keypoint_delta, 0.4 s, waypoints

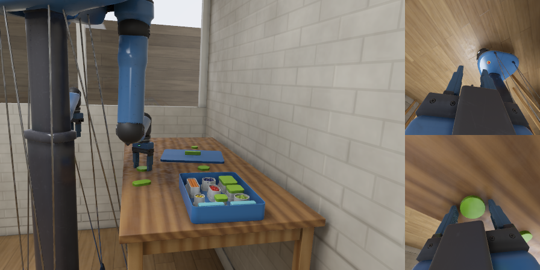R -268 418 1379, -1 100 0, 86 0 -51, 72. L -697 326 1638, 0 100 0, 90 0 -44, 42. Base. Camera 434, 1 18 98, 100 -4 0

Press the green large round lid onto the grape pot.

R500501500534500480466500521 L500500500 B500500500
